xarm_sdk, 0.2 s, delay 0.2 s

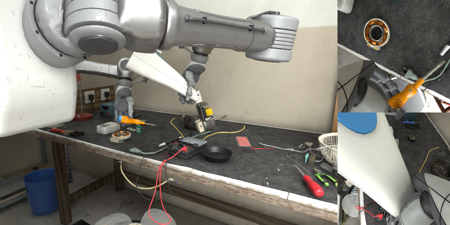R 592 -138 229, -42 -19 -89, 55 72 -42, 3, tips 18 43 130, 25 66 133, 6 59 131, -11 66 129. L 524 93 139, -53 -66 -53, -8 -58 81, 22, tips 15 -30 134, 25 -67 135, 6 -69 135, -11 -68 131. Camera -220 -582 389, 82 53 -22, 54 -84 -1
right.set_servo_cartesian([591.7, -138.0, 228.6, -154.6, -11.4, 137.1])
right.set_gripper_position(28)
right.move_thumb(17.6, 42.6, 130.3)
right.move_index(25.3, 65.6, 132.6)
right.move_middle(6.1, 58.8, 131.0)
right.move_ring(-10.7, 65.9, 129.1)
left.set_servo_cartesian([523.8, 92.9, 138.9, 123.3, 14.7, -29.2])
left.set_gripper_position(182)
left.move_thumb(15.2, -29.8, 133.9)
left.move_index(24.8, -67.2, 135.1)
left.move_middle(6.2, -69.3, 134.7)
left.move_ring(-11.2, -67.8, 130.8)

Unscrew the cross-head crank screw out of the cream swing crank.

right.set_servo_cartesian([585.7, -67.6, 228.1, -155.1, -10.6, 137.1])
right.set_gripper_position(0)
right.move_thumb(8.6, 65.6, 119.3)
right.move_index(24.1, 56.0, 130.2)
right.move_middle(6.0, 56.2, 130.1)
right.move_ring(-10.4, 58.8, 126.7)
left.set_servo_cartesian([502.5, 72.5, 162.6, 105.2, 11.7, -30.5])
left.set_gripper_position(63)
left.move_thumb(17.2, -68.8, 116.9)
left.move_index(22.2, -46.5, 127.0)
left.move_middle(5.6, -57.4, 130.7)
left.move_ring(-11.0, -62.4, 129.3)
